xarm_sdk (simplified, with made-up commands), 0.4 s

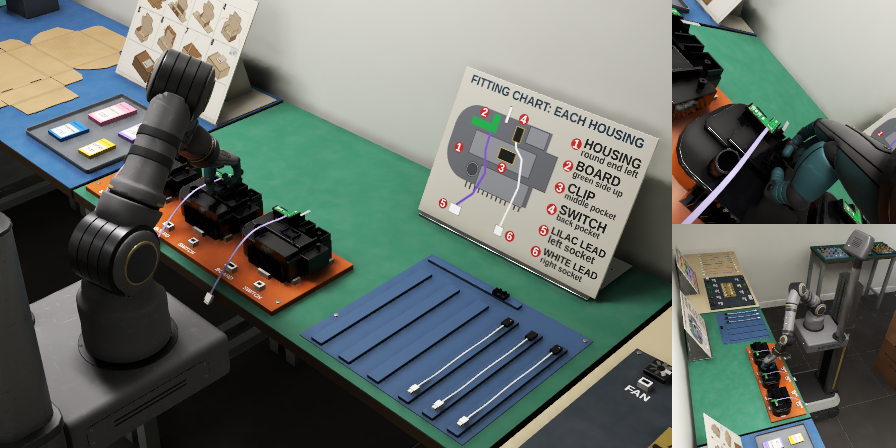R 471 285 74, 0 0 -100, 100 1 0, 10, tips 14 24 91, 14 54 92, 6 37 59. Base. Camera -518 -1065 1079, 58 61 -55, 72 -69 -1
arm.set_servo_cartesian([470.6, 285.4, 74.1, -180.0, -0.2, 90.8])
arm.set_gripper_position(102)
arm.move_thumb(14.3, 23.6, 90.7)
arm.move_index(14.5, 54.3, 92.2)
arm.move_middle(5.7, 37.5, 58.5)
base.move(0.0, 0.0, 0.0)

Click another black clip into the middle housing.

arm.set_servo_cartesian([469.7, 285.1, 82.2, -180.0, -0.2, 90.8])
arm.set_gripper_position(2)
arm.move_thumb(14.3, 28.6, 90.7)
arm.move_index(15.4, 45.7, 92.4)
arm.move_middle(5.7, 36.9, 62.1)
base.move(0.2, 0.1, 0.0)
